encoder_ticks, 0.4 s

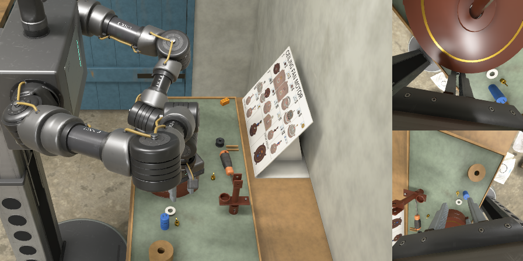R joints 108 38 -115 125 -70 4 55, 435 -254 209, 0 0 -100, -86 -50 0, 46. L joints 85 -20 -113 96 -69 -7 -108, 327 -98 70, 0 0 -100, 71 -71 0, 8. Torso joints 818. Base. Camera 405 -1148 1294, 5 73 -69, 100 -4 4
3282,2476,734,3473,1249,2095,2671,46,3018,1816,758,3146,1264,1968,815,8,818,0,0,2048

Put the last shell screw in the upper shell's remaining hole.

3282,2476,734,3473,1250,2095,2671,46,3018,1816,758,3147,1264,1968,816,21,818,0,0,2048
